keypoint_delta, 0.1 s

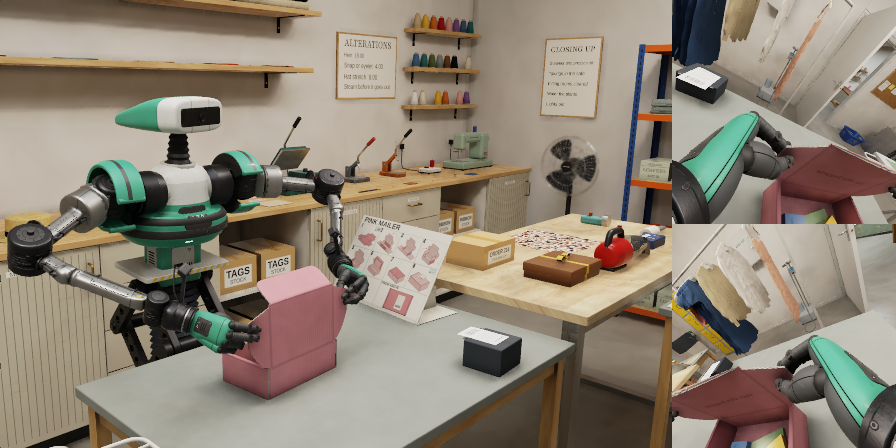R -177 548 1390, 77 38 52, 56 0 -83, 0, tips 15 40 124, 24 52 124, 7 53 126, -9 40 59, -21 40 53. L 29 547 1639, -36 38 -85, -92 0 39, 0, tips 14 -37 125, 24 -49 125, 5 -51 125, -9 -40 59, -21 -39 54. Base. Camera 726, 0 21 98, 100 -1 0

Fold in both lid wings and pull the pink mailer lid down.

R488501517511499486509499484t503521491i498492496m499487493r499501498l500501498 L480501509514499493524499493t503475490i497508496m500508496r500499498l500500499 B500500500
